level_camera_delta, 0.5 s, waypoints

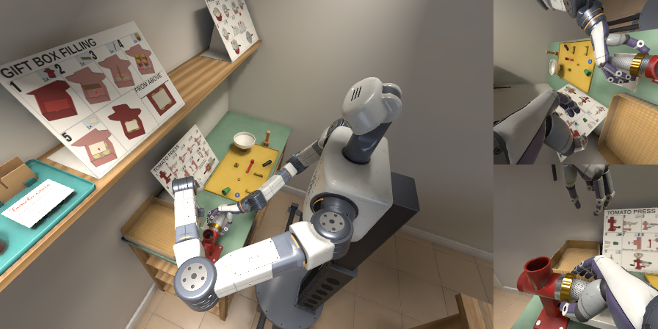R -75 952 524, -41 73 -55, -89 -18 43, 61, tips 20 12 124, 24 82 128, 4 93 125, -12 94 122, -28 95 107. L -203 802 585, -55 81 21, -62 -23 -75, 44, tips 15 -17 124, 23 -76 126, 6 -77 125, -10 -40 66, -21 -39 59. Base. Camera 1891, 5 72 70, 100 -6 0

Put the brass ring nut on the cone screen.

R500500499500500500527t496483500i498518498m500505500r500505500l500504498 L500500500500500500501t500501500i500500500m500499500r500500500l500500500 B500500500
